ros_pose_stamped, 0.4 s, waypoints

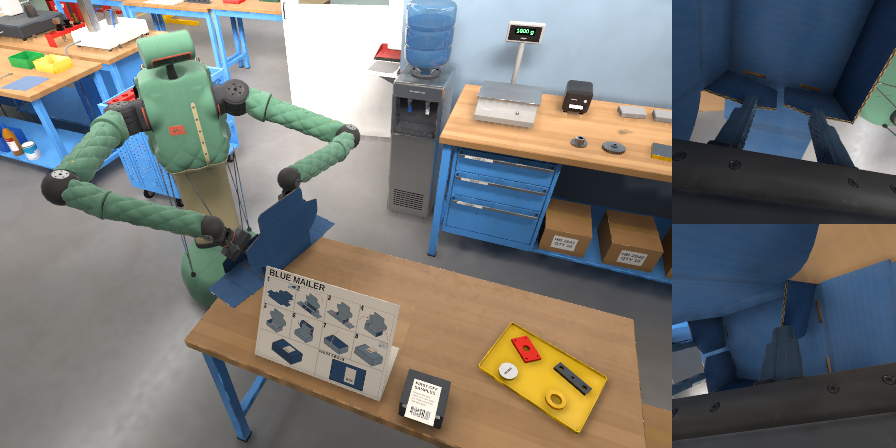R 829 119 90, 10 59 -80, 43 -75 -50, 0. L 690 311 85, 0 0 -100, -86 -51 0, 57. Base. Camera 2010 26 1212, -72 25 -65, 36 93 -4
right_pose: {position: {x: 0.8294, y: 0.1186, z: 0.0897}, orientation: {x: -0.928, y: -0.197, z: -0.115, w: 0.295}}
right_gripper: {position: 0.0000}
left_pose: {position: {x: 0.6898, y: 0.3106, z: 0.0853}, orientation: {x: 0.870, y: -0.493, z: -0.001, w: 0.001}}
left_gripper: {position: 0.0570}
base: {forward: 0.0000, left: 0.0000, turn_left: 0.000}

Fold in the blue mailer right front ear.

right_pose: {position: {x: 0.7886, y: 0.0106, z: 0.1168}, orientation: {x: -0.923, y: -0.244, z: 0.061, w: 0.290}}
right_gripper: {position: 0.0004}
left_pose: {position: {x: 0.6901, y: 0.3107, z: 0.0779}, orientation: {x: 0.870, y: -0.493, z: 0.000, w: -0.001}}
left_gripper: {position: 0.0580}
base: {forward: 0.0001, left: 0.0001, turn_left: 0.000}
